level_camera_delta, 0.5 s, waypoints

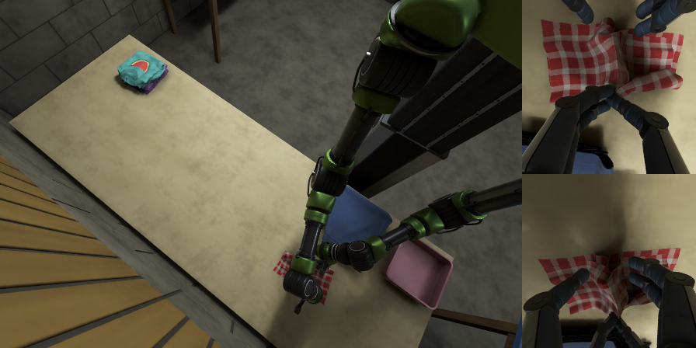R 251 1064 -67, 2 100 6, -85 -2 53, 52, tips 0 -35 146, 12 34 147, -12 34 147. L 306 1061 22, -15 96 -25, -84 0 54, 0, tips 0 6 144, 12 -3 146, -12 -4 146. Base. Camera 1113, 8 93 35, 100 -8 0

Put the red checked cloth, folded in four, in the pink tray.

R507532504497500501501t500499500i500500500m500501500 L500500500t500478487i500518490m500517491 B500500500
